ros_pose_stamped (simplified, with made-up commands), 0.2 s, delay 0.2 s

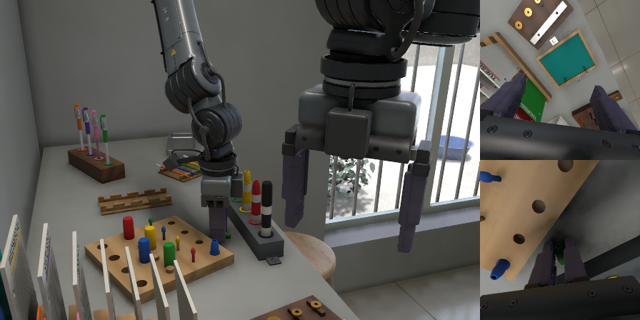R 175 -304 16, 0 0 -100, -93 -36 0, 17. L 463 -12 239, 0 0 -100, 0 100 0, 94. Base. Camera 860 63 442, -85 -40 -34, -43 90 1
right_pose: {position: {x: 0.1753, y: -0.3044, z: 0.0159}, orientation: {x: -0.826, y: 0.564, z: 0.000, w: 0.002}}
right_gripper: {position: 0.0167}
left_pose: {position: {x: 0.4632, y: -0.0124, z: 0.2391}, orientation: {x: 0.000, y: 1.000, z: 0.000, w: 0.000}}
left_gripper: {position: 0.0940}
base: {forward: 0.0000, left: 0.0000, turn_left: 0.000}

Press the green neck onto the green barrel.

right_pose: {position: {x: 0.2024, y: -0.2801, z: 0.0651}, orientation: {x: -0.829, y: 0.559, z: 0.002, w: -0.001}}
right_gripper: {position: 0.0004}
left_pose: {position: {x: 0.4632, y: -0.0125, z: 0.2391}, orientation: {x: 0.000, y: 1.000, z: 0.000, w: 0.000}}
base: {forward: 0.0002, left: 0.0001, turn_left: 0.000}
